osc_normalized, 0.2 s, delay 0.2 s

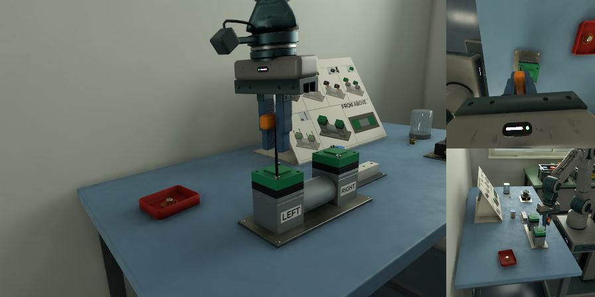R 381 258 156, 0 -1 -100, 98 20 -1, 15. Base. Camera 44 563 275, 82 -51 -26, -55 -83 -6

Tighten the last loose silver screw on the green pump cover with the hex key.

[0.000, 0.000, 0.000, -0.001, -0.005, -0.665, 1.00, 0.000, 0.000, 0.000]
